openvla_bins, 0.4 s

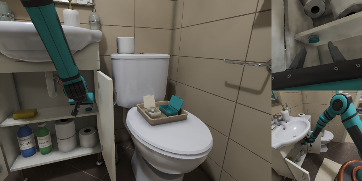R -280 83 807, -13 43 90, -99 4 -16, 60. Camera 360, 1 -96 -28

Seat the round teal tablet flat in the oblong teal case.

128 129 132 127 129 128 140
